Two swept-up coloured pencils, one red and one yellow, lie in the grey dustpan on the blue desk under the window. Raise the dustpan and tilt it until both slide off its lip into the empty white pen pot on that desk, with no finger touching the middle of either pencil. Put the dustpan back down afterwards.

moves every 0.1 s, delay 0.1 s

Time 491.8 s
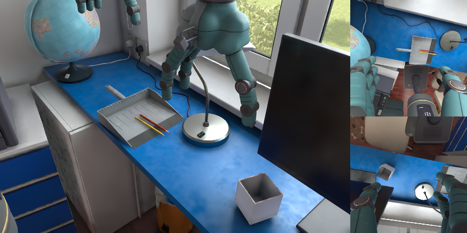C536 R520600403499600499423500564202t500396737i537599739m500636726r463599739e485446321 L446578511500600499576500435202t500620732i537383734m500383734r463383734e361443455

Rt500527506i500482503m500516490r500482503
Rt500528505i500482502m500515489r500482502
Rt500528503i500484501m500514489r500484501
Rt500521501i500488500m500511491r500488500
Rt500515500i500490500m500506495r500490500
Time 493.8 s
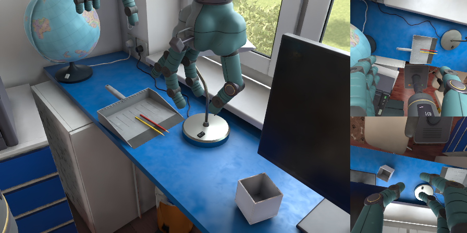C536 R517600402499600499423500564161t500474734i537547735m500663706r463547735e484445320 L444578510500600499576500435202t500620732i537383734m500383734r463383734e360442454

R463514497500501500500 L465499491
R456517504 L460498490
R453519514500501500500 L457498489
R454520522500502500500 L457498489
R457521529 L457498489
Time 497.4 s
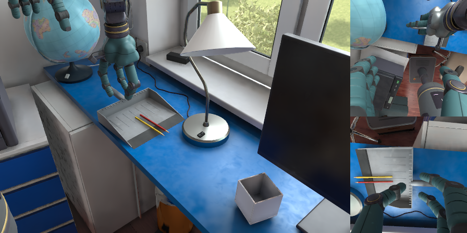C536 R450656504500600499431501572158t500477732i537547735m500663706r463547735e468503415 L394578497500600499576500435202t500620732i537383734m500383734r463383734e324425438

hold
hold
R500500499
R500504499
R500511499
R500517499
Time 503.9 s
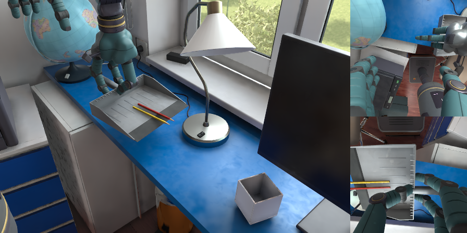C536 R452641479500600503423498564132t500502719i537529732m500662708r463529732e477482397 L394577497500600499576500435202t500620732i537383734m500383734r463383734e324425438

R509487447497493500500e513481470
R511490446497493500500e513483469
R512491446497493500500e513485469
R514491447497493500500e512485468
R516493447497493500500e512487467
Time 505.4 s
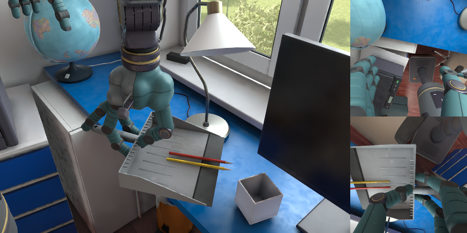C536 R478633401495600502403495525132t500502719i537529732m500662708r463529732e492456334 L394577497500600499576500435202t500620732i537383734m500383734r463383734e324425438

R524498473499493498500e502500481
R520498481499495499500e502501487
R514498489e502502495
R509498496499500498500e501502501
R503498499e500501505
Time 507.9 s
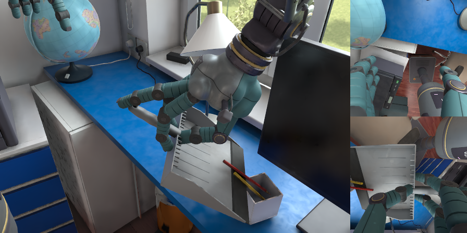C536 R504616386452587507413451511131t500502719i537529732m500661708r463529732e504474300 L394577497500600500576500435202t500620732i537383734m500383734r463383734e324425438

R504492499500500503500
R501495500
R499497500500500500500
R499497499500500499500
hold
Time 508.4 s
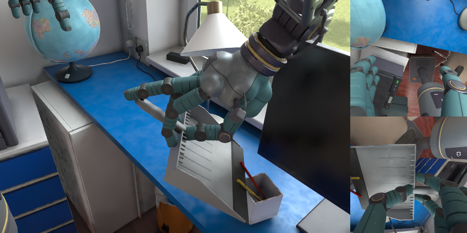C536 R507614386445583508418444510131t500502719i537529731m500661708r463529732e506478300 L394577497500600500576500435202t500620732i537383734m500383734r463383734e324425438

hold
hold
R495497501
R489497503500501498500
R479499508500503497500
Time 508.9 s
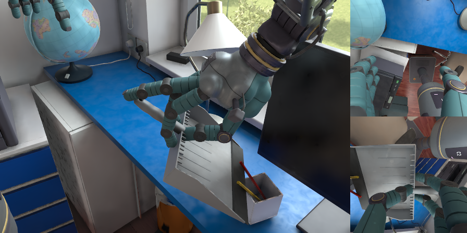C536 R506614386445583508417445511131t500502719i537529731m500661708r463529732e506478299 L394577497500600500576500435202t500620732i537383734m500383734r463383734e324425438

R470501514499505495500
R462505522499507492500
R458506528498509491500
R456507533498511491500
R456507536498511490500
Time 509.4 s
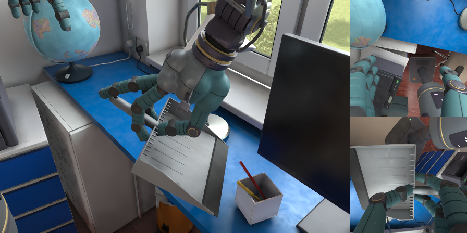C536 R488618397456589511414455523131t500502719i537529731m500661708r463529732e502469304 L394577497500600500576500435202t500620732i537383734m500383734r463383734e324425438

R458508539498510490500e494488538
R459508540498509491500e500499539
R462508541498509492500e503506542
R464508542497509492500e502509548
R467509545497510492500e502513553
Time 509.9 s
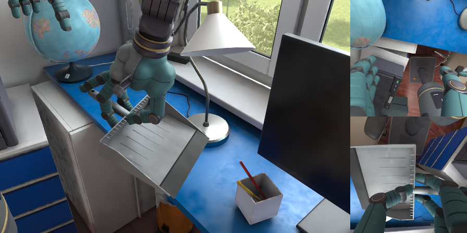C536 R468625418474596513414471543131t500502719i537529731m500661708r463529732e500464324 L394577497500600500576500435202t500620732i537383734m500383734r463383734e324425438

R468510547497510492500e501517557
R473510546497509492500
R477510543497508492500
R480510545497509492500
R481513548496510492500
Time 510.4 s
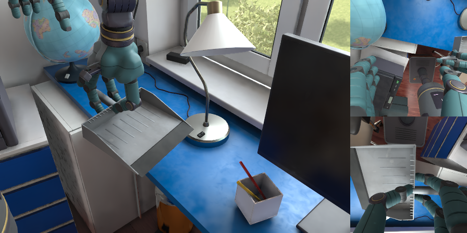C536 R454633442488599508421486559131t500502719i537529731m500661708r463529732e497470356 L394577497500600500576500435202t500620732i537383734m500383734r463383734e324425438

R484515551495510492500e477525566
R487515553495510492500e476529562
R488514554496507494500e475529556
R487510554499503496500e476528548
R489509553e480529539
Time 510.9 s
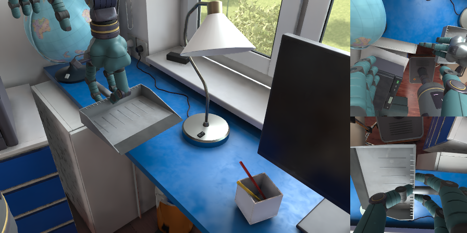C536 R448642467499600499431500572131t500502719i537529731m500662708r463529732e484483390 L394577497500600500576500435202t500620732i537383734m500383734r463383734e324425438

R495511552502500498500e483532534
R502517550e485536530
R509524547e486541528
R513528538e489540522
R513529527e491535517
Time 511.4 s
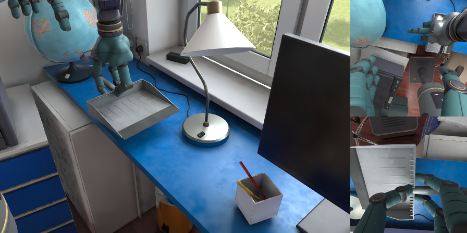C536 R446652494500600497431502573131t500502719i537529731m500662708r463529732e476502408 L394577497500600500576500435202t500620732i537383734m500383734r463383734e324425438

R511526515e494527511
R507520507e496518506
R505513502e498512503
R503509500e498508502
R502504499e497505503
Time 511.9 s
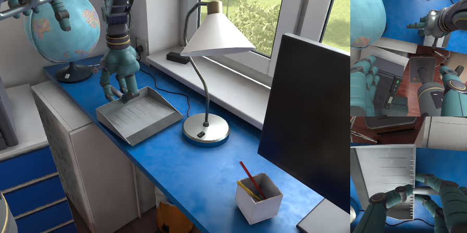C536 R450666504500600499431501573131t500502719i537529731m500662708r463529732e473516414 L394577497500600500576500435202t500620732i537383734m500383734r463383734e324425438

Re497502502
hold
hold
hold
Rt500491501i500507500m500503498r500507500
Rt500493498i500506500m500504497r500506500
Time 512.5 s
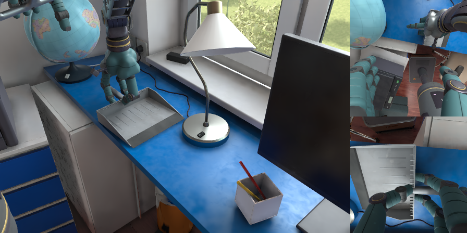C536 R450667504500600500431500573131t500502719i537529731m500662708r463529732e473516414 L394577497500600499576500435202t500620732i537383734m500383734r463383734e324425438

Rt500493498i500506499m500504496r500506499
R500499499500500501500t500490501i500508500r500508500
R500501499500500501500t500482508i500511502m500501499r500511502
Rt500480509i500512502m500498501r500512502
Rt500480508i500512502r500512502
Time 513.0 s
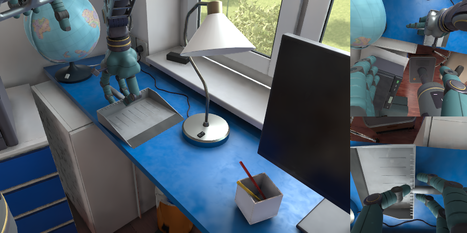C536 R450667504500600500431500573149t500489720i537540732m500666704r463540732e473517414 L394577497500600499576500435202t500620732i537383734m500383734r463383734e324425438

Rt500480507i500512502r500512502
Rt500480506i500512501r500512501
Rt500481505i500511501r500511501
Rt500484502i500508500r500508500
Rt500489501
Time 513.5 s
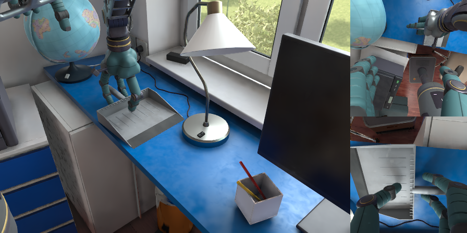C536 R450668504500600500431500573176t500459731i537558734m500663706r463558734e473517414 L394577497500600499576500435202t500620732i537383734m500383734r463383734e324425438

hold
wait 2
Rt500500499
hold
Rt500501499
Rt500501500
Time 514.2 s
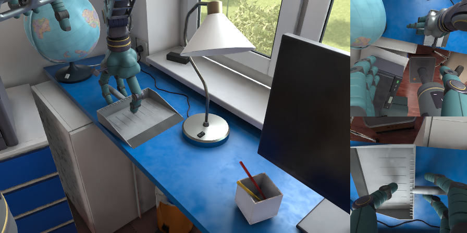C536 R450668504500600500431500573186t500449731i537562734m500663706r463562734e473517414 L394577497500600499576500435202t500620732i537383734m500383734r463383734e324425438

Rt500501500
R500496498
R500492498
R499483498
R498474498
R496464495
R492458491
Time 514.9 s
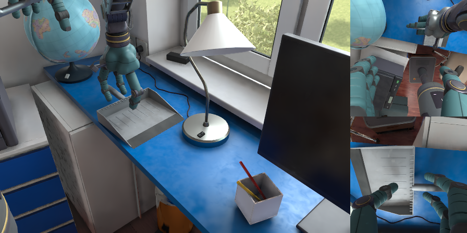C536 R450663503500600500431500573185t500450731i537562734m500663706r463562734e474512412 L394577497500600499576500435202t500620732i537383734m500383734r463383734e324425438

R486455488
R480457484
R478464482
R479472482
R483481485
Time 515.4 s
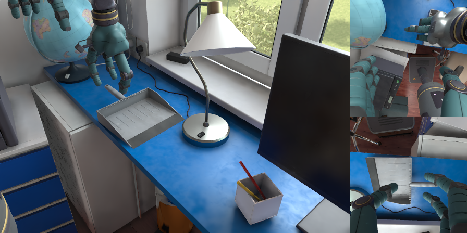C536 R442641497500600502431499573185t500450731i537562734m500663706r463562734e473493407 L394577497500600499576500435202t500620732i537383734m500383734r463383734e324425438

R488488489e500498499
R493494493
R498497496
hold
hold
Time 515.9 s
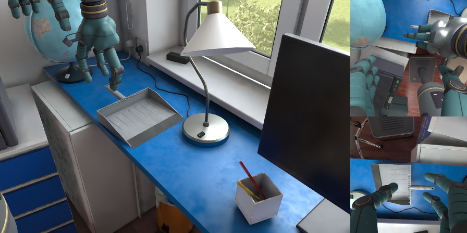C536 R437635492500600501431500573185t500450731i537562734m500663706r463562734e473488405 L394577497500600499576500435202t500620732i537383734m500383734r463383734e324425438

hold
hold
hold
hold
hold
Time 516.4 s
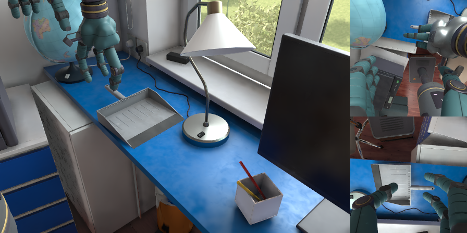C536 R437635493500600500431500573185t500450731i537562734m500663706r463562734e473488405 L394577497500600499576500435202t500620732i537383734m500383734r463383734e324425438

hold
hold
hold
hold
hold
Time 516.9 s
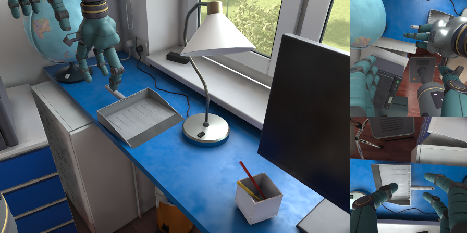C536 R437635492500600500431500573185t500450731i537562734m500663706r463562734e473488405 L394577497500600499576500435202t500620732i537383734m500383734r463383734e324425438

done
